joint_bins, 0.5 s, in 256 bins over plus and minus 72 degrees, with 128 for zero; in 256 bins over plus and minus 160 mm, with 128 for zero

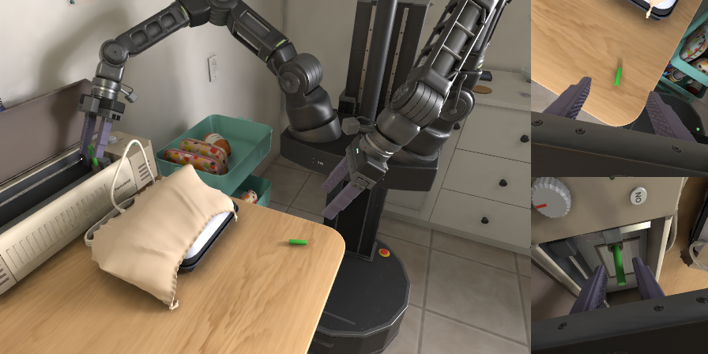R joints -80 -33 -112 88 -25 40 -40, 500 -613 147, 59 2 -81, -2 100 1, 38. L joints -71 17 -59 130 36 35 93, 424 11 145, 16 -47 -87, -94 -33 0, 80. Torso joints 529. Camera 1019 138 620, -74 -35 -57, -43 91 0

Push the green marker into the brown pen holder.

151 143 148 125 145 145 119 174 128 128 128 128 128 128 128 186 128
